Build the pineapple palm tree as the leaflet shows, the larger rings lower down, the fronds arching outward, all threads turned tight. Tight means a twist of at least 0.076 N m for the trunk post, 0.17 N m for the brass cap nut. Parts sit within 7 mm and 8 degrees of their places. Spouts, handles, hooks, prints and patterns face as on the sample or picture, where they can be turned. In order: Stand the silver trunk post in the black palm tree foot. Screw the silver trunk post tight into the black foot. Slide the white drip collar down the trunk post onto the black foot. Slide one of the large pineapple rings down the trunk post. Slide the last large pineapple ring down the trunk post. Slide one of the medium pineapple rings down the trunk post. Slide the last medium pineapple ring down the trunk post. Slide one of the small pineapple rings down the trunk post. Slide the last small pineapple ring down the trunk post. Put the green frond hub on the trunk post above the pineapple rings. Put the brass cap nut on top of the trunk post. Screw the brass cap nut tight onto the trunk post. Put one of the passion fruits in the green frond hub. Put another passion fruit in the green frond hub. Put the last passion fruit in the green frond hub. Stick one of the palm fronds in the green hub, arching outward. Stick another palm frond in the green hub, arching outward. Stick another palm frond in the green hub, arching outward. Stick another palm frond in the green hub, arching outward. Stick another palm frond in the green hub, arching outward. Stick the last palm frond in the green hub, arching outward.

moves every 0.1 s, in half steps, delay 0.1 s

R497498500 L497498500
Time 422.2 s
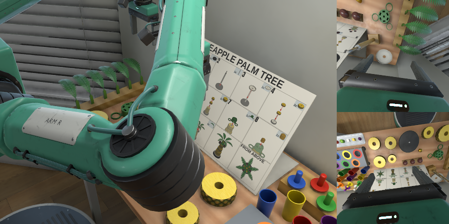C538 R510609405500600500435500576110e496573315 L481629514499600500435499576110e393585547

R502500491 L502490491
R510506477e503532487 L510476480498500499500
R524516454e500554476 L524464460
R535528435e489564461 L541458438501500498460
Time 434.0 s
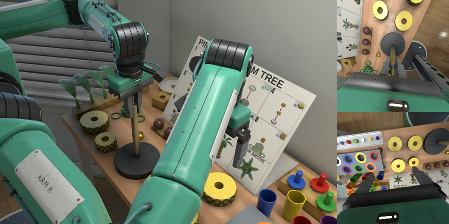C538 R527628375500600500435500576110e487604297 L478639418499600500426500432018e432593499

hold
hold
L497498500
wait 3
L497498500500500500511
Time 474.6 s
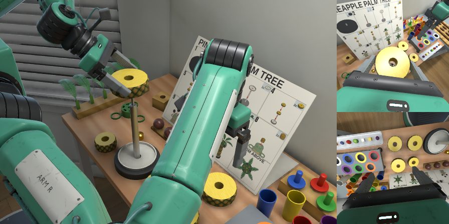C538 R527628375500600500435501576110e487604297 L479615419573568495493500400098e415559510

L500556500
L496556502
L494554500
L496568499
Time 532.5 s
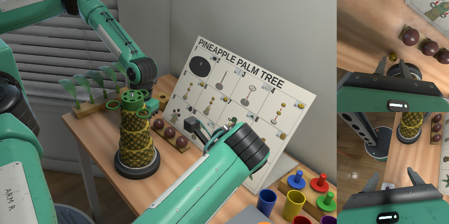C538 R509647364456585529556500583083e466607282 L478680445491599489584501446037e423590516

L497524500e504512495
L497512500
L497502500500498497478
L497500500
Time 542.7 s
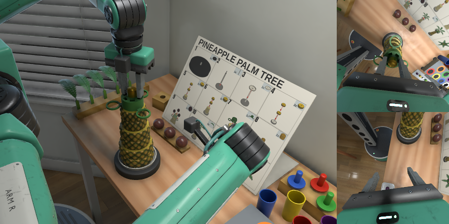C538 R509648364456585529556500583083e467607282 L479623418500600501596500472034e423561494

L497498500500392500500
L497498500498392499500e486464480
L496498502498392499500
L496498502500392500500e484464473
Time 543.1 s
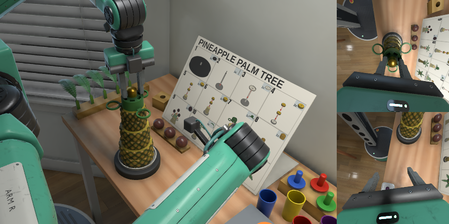C538 R509647364456585529556500583083e467607282 L479623418500600501586500550034e420553491

L496498499499394502500
L497496497498394499500e495486485
L497498500498392499500e500498494
L496500502498392499500e500500494
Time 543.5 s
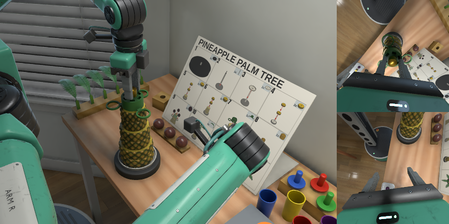C538 R509647364456585529556500583083e467607282 L479622418500600501523499597034e417547487

L497498500498392499500e503504497
L497498500500392500500e506506500
L497498500500392500500e504502495
L497498500498392499500e503504497
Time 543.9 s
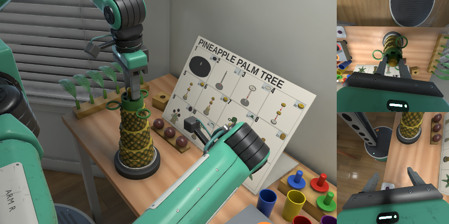C538 R509647364456585529556500583083e467607283 L479622419500600501445499583034e417546487

L497498500498392499500e504506501
L496498502498392499500e503502497
L497498500498392499500e503504497
L497498500500396500481e504506498
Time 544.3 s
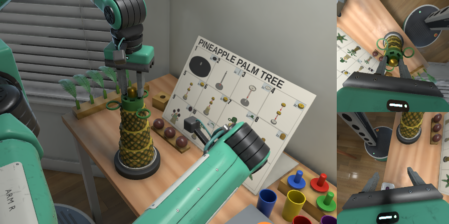C538 R509647364456585529556500583083e467607282 L479622419500600501401500517034e417546487

L497498500500432500500
hold
L498498499498496499500
hold
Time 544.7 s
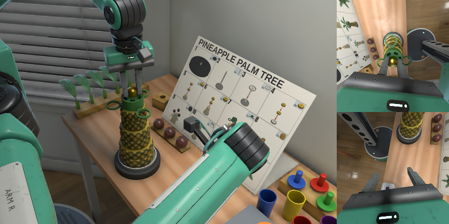C538 R509647364456585529556500583083e467607282 L478622419500600501406500467024e417546486

hold
L499498502500534500500
L499500502500568500500
L499500502500590500500
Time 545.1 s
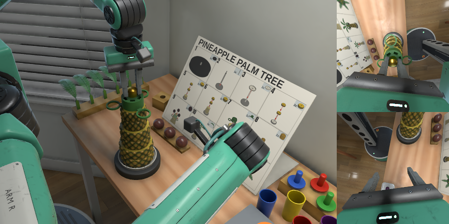C538 R509647364456585529556500583083e467607283 L478622419500600501403500476024e417547487

L497500500500604500500e520540517
L497500500500610500500
L497500500501612498500
L497500500501612498500e518538510
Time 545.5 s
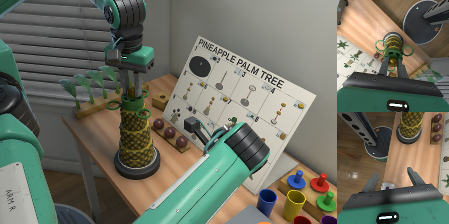C538 R509647364456585529556500583083e467608283 L478622418500600500412500548024e421556492

L497500500502610501500
L497500500502610501500e516534506
L497500503503610500500
L497500503503610500500
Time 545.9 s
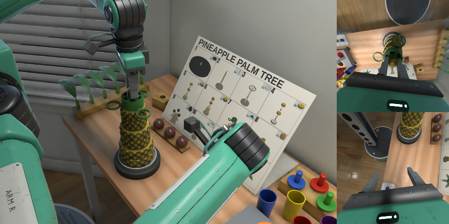C538 R509647364456585529556500583083e467607282 L479622418500600500477500597024e424563495

L497500503503610500500e511532502
L497500503503612500500
L497500503503612500500e510524498
L497500503503610500500
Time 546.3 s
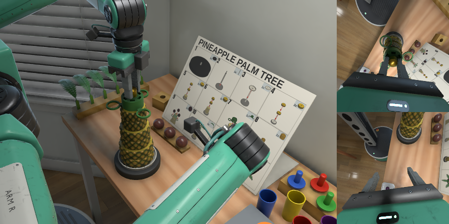C538 R509647364456585529556500583083e467608282 L478622418500600500557500582024e427571497

L499500504503610500500
L499500504501610498500e508524499
L499500504501610498500
L499500504501610498500
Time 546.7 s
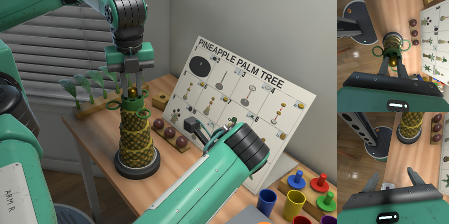C538 R509647364456585529556500583083e467607282 L478622418499600500599501513024e429576498

L500500506501610498500e507518495
L500500506501612498500e503506497
L500500506501610498500e497488497
L500502506501610498500
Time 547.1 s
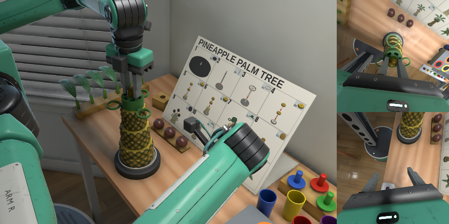C538 R509647364456585529556500583083e467607283 L478622418499600500576501435024e430580498

L502502504501610498500e503508497
L500502503501610498500e503506497
L500502503501610498500e497488497
L500502503501612498500
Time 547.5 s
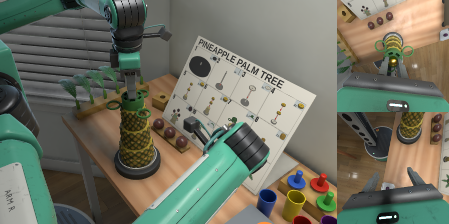C538 R509647364456585529556500583083e467607283 L478622418499600500503500400024e430580498

L500502503501604498500e504506495
L500502503501564498500
L500502503501522498500
hold
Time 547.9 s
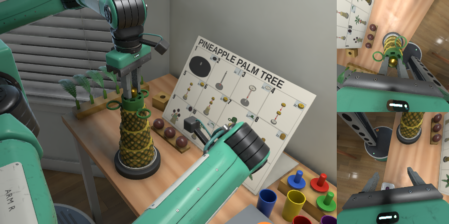C538 R509647364456585529556500583083e467607283 L478622418499600500438500421024e429579498

hold
L497498500500500500500
hold
hold
hold
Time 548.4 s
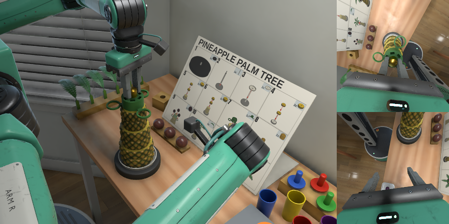C538 R509648364456585529556500583083e467607283 L478622418499600500437500423024e429580498

L497498500500500500500
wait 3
L497498500500500500510
hold
hold
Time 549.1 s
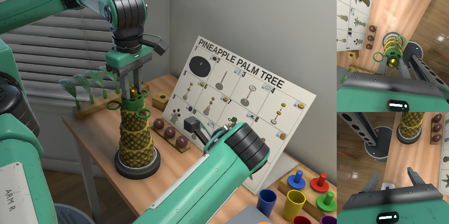C538 R509647364456585529556500583083e467607282 L478622418499600500436500423034e429580498

L497500500501482498500
L499500502501456498500
L499500502498430499500
L497500500498406499500e497480495
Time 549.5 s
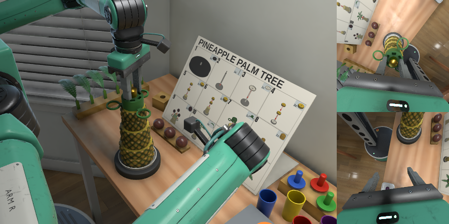C538 R509647364456585529556500583083e467607282 L478623419500600501455500411034e429579498

L497498500500394500500
L497496500500390500500
L497498500498390499500e494478495
L497498500498390499500
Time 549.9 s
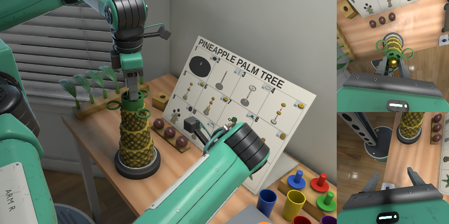C538 R509647364456585529556500583083e467607282 L479623418500600501532501405034e428575497

L496498502500390500500e494474492
L497498500500388500500
L497498500498388499500e492472491
L496498499498390499500
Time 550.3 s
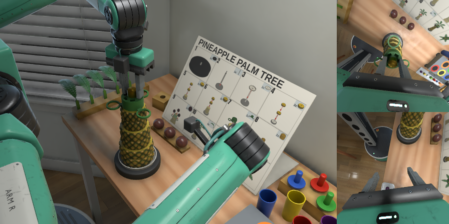C538 R509647364456585529556500583083e467607282 L479623418500600501592500461034e426569497

L496498502500390500500e489468488
L497498500499390502500
L497496500498390499500e489468485
L497498500498390499500
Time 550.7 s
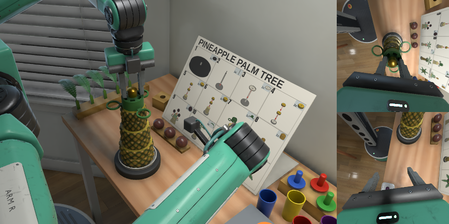C538 R509647364456585529556500583083e467608282 L479623418500600501591500542034e424562495

L497498500498388499500e487466481
L497498500499388502500
L496496499500390500500e486464477
L496498499498390499500e484460473
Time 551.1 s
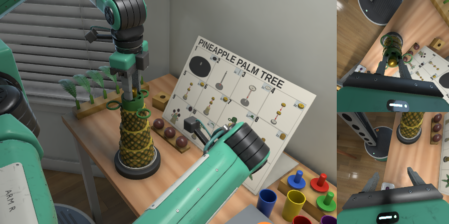C538 R509647364456585529556500583083e467608283 L479623418500600501529500596034e421555492

L496498502498390499500
L496498502498390499500
L497498500500390500500e498492487
L496498499499390502500e505506497
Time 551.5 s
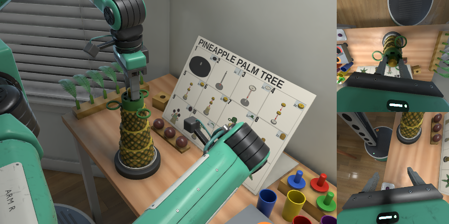C538 R509647364456585529556500583083e467607282 L479623419500600501449500586034e417546487

L497500500498390499500e506506500
L497498500498388499500e503502497
L497498500498388499500e503504497
L497498500500390500500e503506497
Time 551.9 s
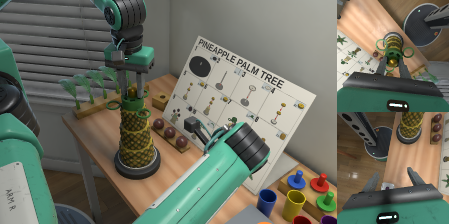C538 R509647364456585529556500583083e467607283 L479623419500600500402500519034e417546487

L497498500500420500500e506508500
L497498500500464500500
hold
L497498500498500499482
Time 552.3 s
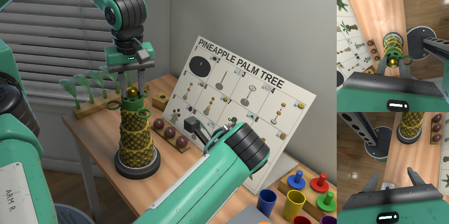C538 R509647364456585529556500583083e467607282 L479623419500600501404500473034e417547487

L496498499
L496498502500500500500
L497498500
L497498500
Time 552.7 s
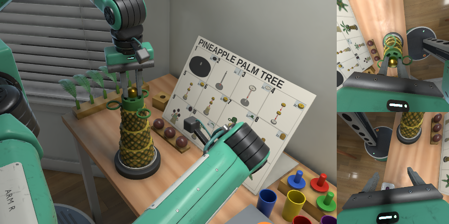C538 R509647364456585529556500583083e467607282 L479623419500600500404500473025e417547487

hold
hold
L497498500500526500500
L497498500500554500500
L499498502500580500500
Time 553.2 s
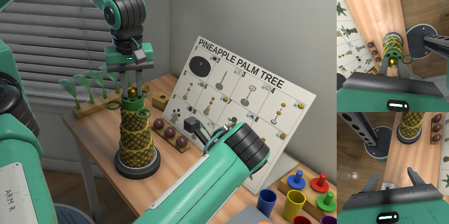C538 R509647364456585529556500583083e467607283 L478623418500600501401500486025e418548488

L499498502500600500500e520538517
L497498500500608500500
L497500500501610498500
L499500502500612500500e516538512
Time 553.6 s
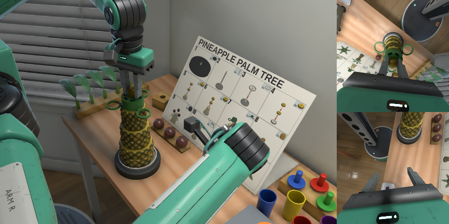C538 R509647364456585529556500583083e467607283 L478623418500600501418500557025e421556492

L499500502500610500500
L496500502501610498500
L497500503501610498500e513534509
L499500502502610501500
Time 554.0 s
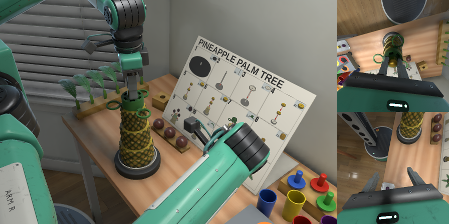C538 R509647364456585529556500583083e467608282 L478623418500600500487500599025e424564496

L499500502503610500500e513530501
L497500503503612500500
L497500503503612500500e510528501
L497500503503610500500
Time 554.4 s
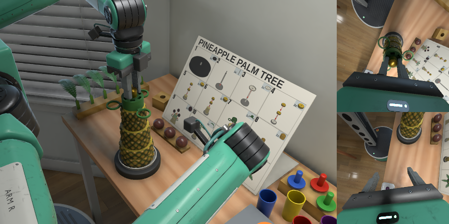C538 R509647364456585529556500583083e467607282 L478623418500600500565500576025e427570497

L497500503503610500500e508526499
L497500503501610498500
L499500502501610498500e507522498
L499500502503612500500
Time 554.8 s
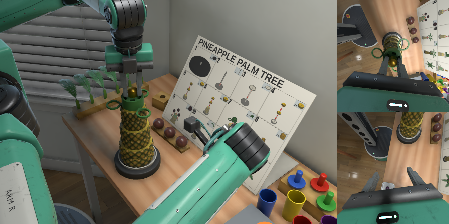C538 R509647364456585529556500583083e467607282 L478623418500600500600500503025e429576498

L497500503501612498500e507516495
L499500504501610498500
L499500502501610498500e501492493
L499500502501610498500e498488496
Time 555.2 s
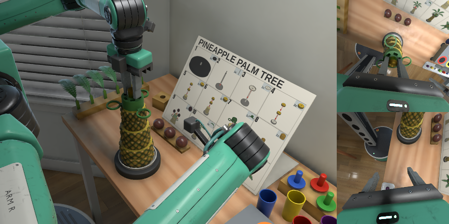C538 R509647364456585529556500583083e467607283 L478623418500600500569500427025e430580498

L497500503501610498500
L500500503503612500500e504512495
L499500502503612500500e498486493
L499500502501610498500e498486496
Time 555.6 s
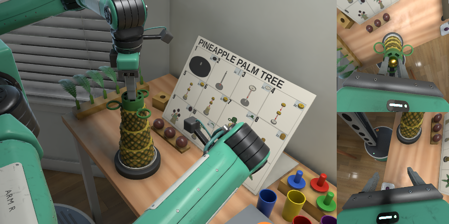C538 R509647364456585529556500583083e467607283 L478623418500600500492500400025e430580498

L499502502501602498500
L499500502501564498500
L499500502501524498500
hold
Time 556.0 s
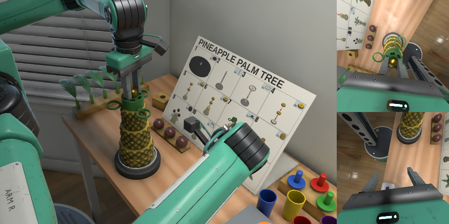C538 R509647364456585529556500583083e467607283 L478623418500600500437500422025e430580498

hold
L499500502501498498510
hold
hold
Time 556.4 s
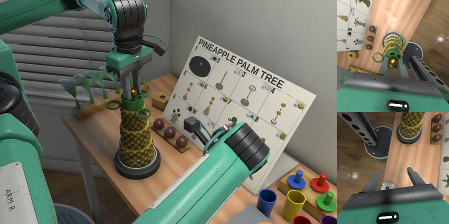C538 R509647364456585529556500583083e467607283 L478623418500600500437500422034e430581498

hold
L496498499500496500500
L496498499500474500500
L497500500500448500500e497488497
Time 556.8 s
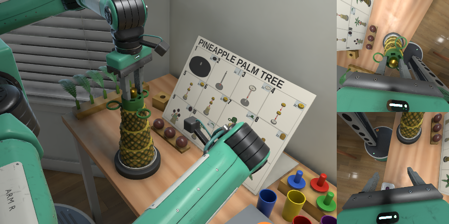C538 R509647364456585529556500583083e467607282 L479623418500600500440500420035e430580498

L497498500500420500500
L496498502500400500500e494480498
L497498500498392499500
L497498500498390499500e494476495
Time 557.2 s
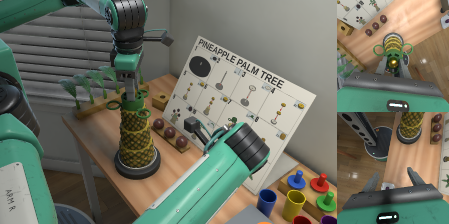C538 R509647364456585529556500583083e467607282 L479623419500600501499501400035e429577498

L497498500500388500500
L496498502500388500500e494474492
L496498499498390499500
L496496499498390499500e492472491
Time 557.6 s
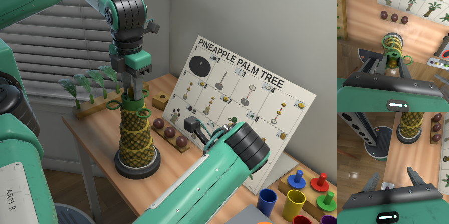C538 R509647364456585529556500583083e467608282 L479623419500600501574500433035e427571497

L497496500500390500500
L497498500499390502500e491470489
L497498500497390500500
L496498502498388499500e489468488
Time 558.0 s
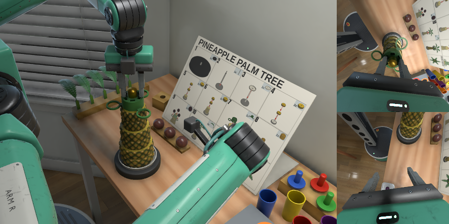C538 R509647364456585529556500583083e467607282 L479623418500600501600500509035e425565495

L496498502500388500500
L497498500500390500500e487466481
L497498500500390500500
L496498499498390499500e487466478
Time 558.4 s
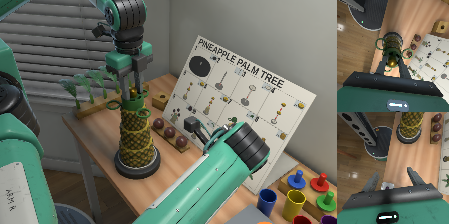C538 R509647364456585529556500583083e467607282 L479623419500600501560499580035e422557493

L496498499498390499500
L497498500498390499500e484464473
L497498500498390499500
L497498500500390500500e493484483
